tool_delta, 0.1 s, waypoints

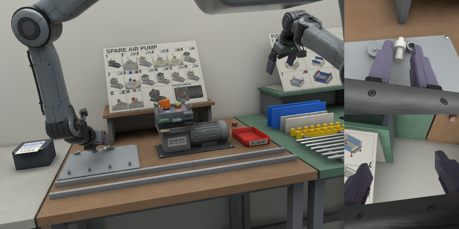R 428 133 1179, -3 79 61, -91 23 -34, 94. L -308 354 1057, 12 50 86, 99 -1 -13, 29. Base. Camera 1268, -2 24 97, 100 9 0

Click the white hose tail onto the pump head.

R500499500500501500500 L488504519500500500500 B500500500
